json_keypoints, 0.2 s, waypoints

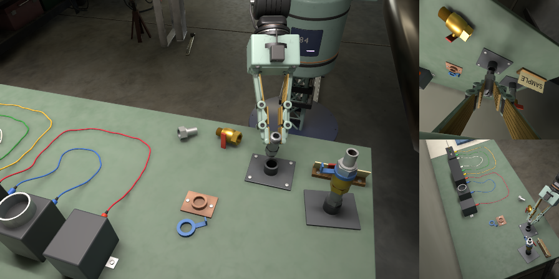R 822 -8 118, 72 21 -66, -34 94 -7, 26. Base. Camera 1398 53 680, -65 -26 -71, -32 95 -6
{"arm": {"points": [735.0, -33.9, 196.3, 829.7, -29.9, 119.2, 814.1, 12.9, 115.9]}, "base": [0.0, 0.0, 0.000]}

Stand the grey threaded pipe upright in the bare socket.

{"arm": {"points": [732.4, -42.9, 174.1, 829.9, -19.7, 107.2, 822.9, -0.4, 107.0]}}
